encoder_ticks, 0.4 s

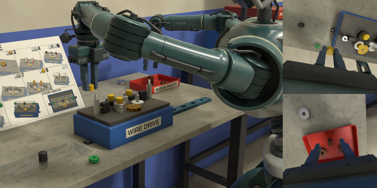R joints 105 67 -108 69 -87 79 28, 522 -532 91, 16 -7 -98, -44 -90 -1, 56. L joints 114 36 -101 89 109 -94 27, 489 170 194, 0 1 -100, -44 -90 0, 21. Torso joints 320. Base. Camera -4 1191 514, 30 -91 -29, -95 -31 0
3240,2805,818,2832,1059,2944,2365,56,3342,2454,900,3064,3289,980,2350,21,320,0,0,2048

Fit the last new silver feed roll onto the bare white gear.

3181,2681,839,2741,981,2779,2430,56,3342,2454,900,3064,3289,980,2350,9,320,0,0,2048
